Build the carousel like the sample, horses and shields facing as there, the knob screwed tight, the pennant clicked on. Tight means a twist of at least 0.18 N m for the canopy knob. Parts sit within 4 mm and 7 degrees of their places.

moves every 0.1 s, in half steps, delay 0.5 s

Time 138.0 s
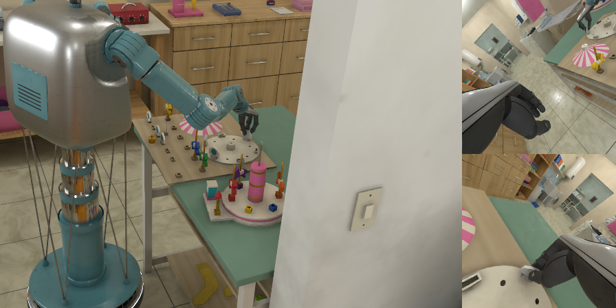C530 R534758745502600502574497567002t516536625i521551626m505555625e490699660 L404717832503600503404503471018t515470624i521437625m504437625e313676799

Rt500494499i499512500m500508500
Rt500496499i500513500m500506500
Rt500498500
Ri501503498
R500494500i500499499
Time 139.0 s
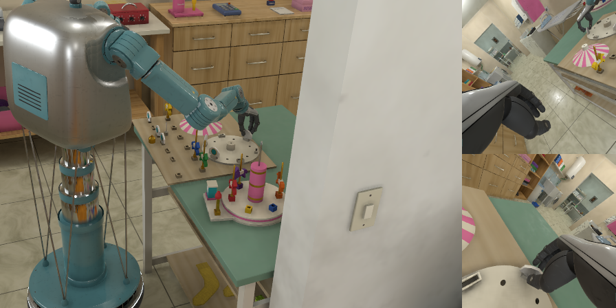C530 R534758745502600502574497567020t515529625i521565626m505563625e490699660 L404717832503600503404503471018t515470624i521437625m504437625e313676799

R450404534496504501500
R431420548496506501500
R411444561494506501500
R398466568492508502500e482506584
R393480571492508502500e472506594
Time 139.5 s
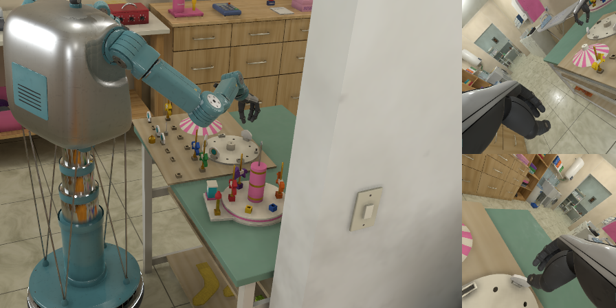C530 R531739747502600501575497566019t515530624i521563625m505563625e494694659 L404717832503600503404503471018t515470624i521437625m504437625e313676799

R391484574492508500500e463506599
R390488574494508499500e453504603
R390488574494508501500e445498603
R391488574492508502500e438490600
R391488574492508502500e432482599
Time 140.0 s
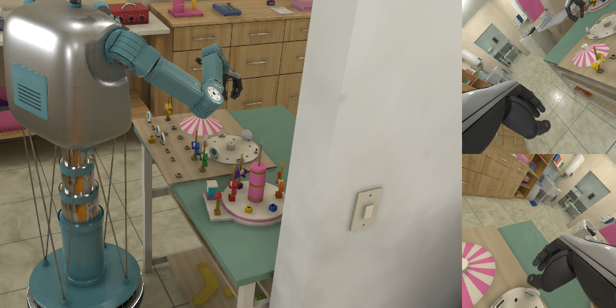C530 R512726760502600497579501562019t515530624i521563625m505563625e492694672 L404717832503600503404503471018t515470624i521437625m504437625e313676799

R389490570494508501500
R385494565496510501500
R381504553498510500500e429468569
R377516538500510502500e445460557
R385534509504512501500e465474535
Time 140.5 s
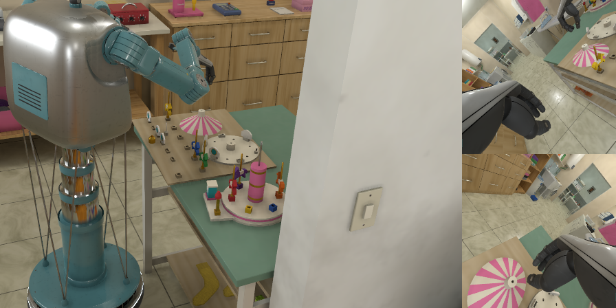C530 R483723779501600490583505556019t515530624i521563625m505563625e480694698 L404717832503600503404503471018t515470624i521437625m504437625e313676799

R396554476508512500500e484498510
R414570446512512499500e506514490
R428576428514512499500e518516482
R447580430512510499500e514520480
R464580449508506500500e500530480
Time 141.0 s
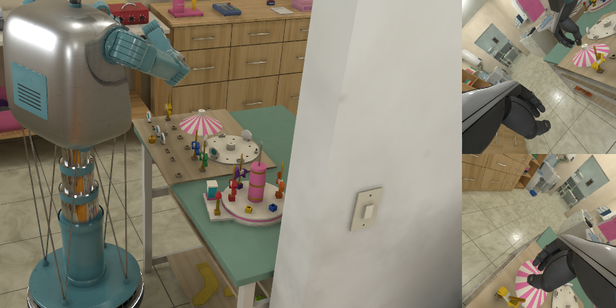C530 R453724792499599488588507548019t515530624i521563625m505563625e461687718 L404717833503600503404503471018t515470624i521437625m504437625e313676799

R481570469504504501500e490532482
R491550488e487528487
R498528498e490520490
R500512500
R500502500500500500500
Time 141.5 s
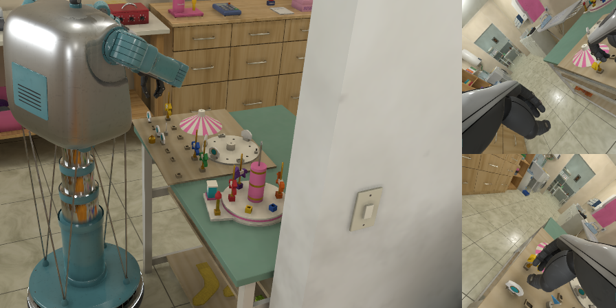C530 R434742779500600499592500540019t515530624i521563625m505563625e461689717 L404717832503600503404503471018t515470624i521437625m504437625e313676800

hold
hold
hold
R500508500t500499500i500501500m500501500
R502518500
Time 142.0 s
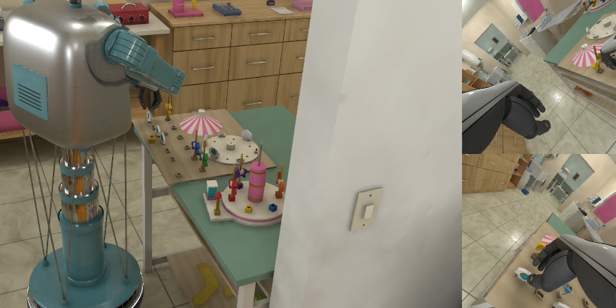C530 R432752776500600500592500538019t515530624i521563625m505563625e459695714 L404717832503600503404503471018t515470624i521437625m504437625e313676799

R502528500
R500534502
R500532500
R500524500
hold
R500504500
hold
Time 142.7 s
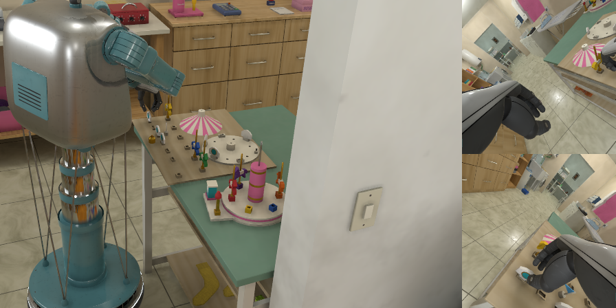C530 R432756776500600500592500538020t515529624i521564625m505564625e457697713 L404717832503600503404503471018t515470624i521437625m504437625e313676799

hold
Rt500505500i500495500m500496500
hold
Rt500505500i500495500m500496500
Rt500505500i500495500m500496500
Rt500505500i500495500m500496500
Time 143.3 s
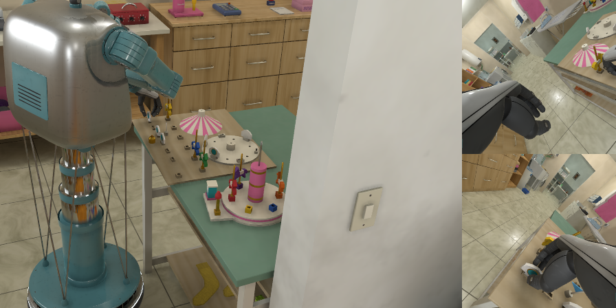C530 R432760776500600500592500538020t515529624i521564625m505564625e457698713 L404717832503600503404503471018t515470624i521437625m504437625e313676799

Rt500505500i500495500m500496500
Rt500505500i500494500m500496500
Rt500500499i500499499m500496500
Rt500504499i500497499m499500500
Rt501510496i500494497m500499498
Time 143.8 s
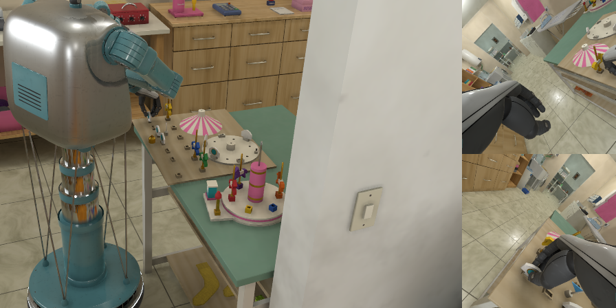C530 R432760776500600500592500538007t515536625i521557626m505558625e457698713 L404717832503600503404503471018t515470624i521437625m504437625e313676799

Rt501516494i499491496m500498498
Rt501516494i499490496m500496498
R500492500t501514495
R500480500
R508460490498494502500
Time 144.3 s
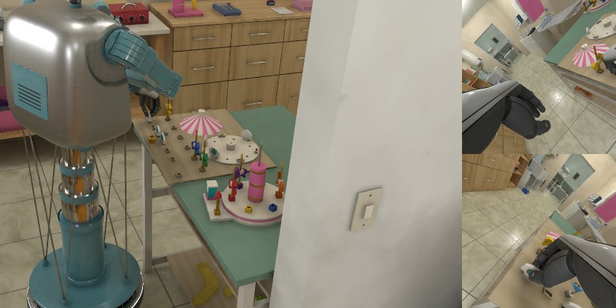C530 R432760776500600500592500538003t515538625i521555626m504556625e457698713 L404717832503600503404503471018t515470624i521437625m504437625e313676799

R524442472495480505500e566476483
R545432453490462508500e604464462
R565428432484446512500e628452439
R576430419482438512500e633444417
R579432415482434510500e622434405
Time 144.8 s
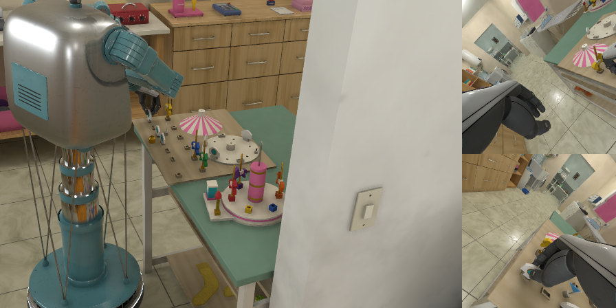C530 R433756775499600499592501540001t515539624i521555625m504556625e459697712 L404717832503600503404503471018t515470624i521437625m504437625e313676799

R583438414483438506500e605432394
R590446416486442503500e590430379
R596454417492446502500e572432365
R602462418498450502500e555436350
R607468419502454502500e534440343
